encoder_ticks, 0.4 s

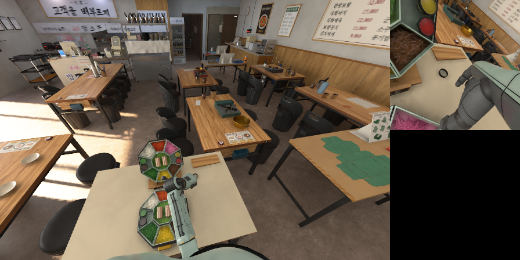R joints -59 3 102 -32 -86 58, 405 354 903, 0 0 -100, 100 -4 0, 57, tips 20 5 149, 20 110 150, 8 52 90, -13 48 80. Torso joints 773. Base. Head 38 40. Camera 97 52 1764, 60 47 -64, 61 -79 0
1374,2078,3210,1683,1070,2713,57,20,5,149,20,110,150,8,52,90,-13,48,80,773,0,0,2048,2480,2503

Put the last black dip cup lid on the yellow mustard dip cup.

1507,2144,3130,1843,1241,2386,42,20,12,149,20,101,150,8,52,89,-13,49,80,773,0,0,2048,2479,2503
